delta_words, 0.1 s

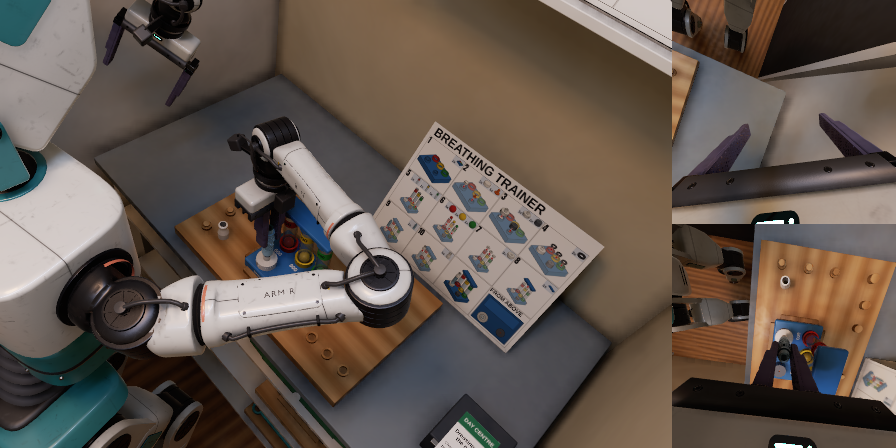R -14 842 612, -1 100 0, 72 0 69, 22. L -301 722 894, -43 89 15, -86 -45 22, 128. Base. Camera 993, 11 78 61, 99 -14 0

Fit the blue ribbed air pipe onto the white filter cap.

R right 1 down 4 away 1 close 13 L right 0
